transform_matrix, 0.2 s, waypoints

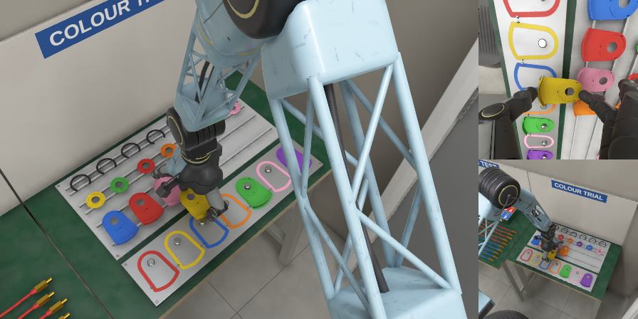R 638 -99 53, 2 0 -100, 99 14 2, 77, tips 0 -51 176, 30 112 167, 0 49 177, -30 113 166. Camera 186 172 951, 44 -38 -81, -58 -81 6
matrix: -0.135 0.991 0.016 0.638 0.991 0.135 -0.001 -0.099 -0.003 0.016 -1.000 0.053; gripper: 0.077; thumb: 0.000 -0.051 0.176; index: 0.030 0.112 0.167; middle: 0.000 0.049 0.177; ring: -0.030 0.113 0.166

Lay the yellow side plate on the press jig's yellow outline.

matrix: -0.130 0.991 0.017 0.607 0.991 0.130 0.002 -0.060 0.000 0.018 -1.000 0.052; gripper: 0.062; thumb: 0.000 -0.046 0.175; index: 0.030 0.113 0.166; middle: 0.000 0.041 0.176
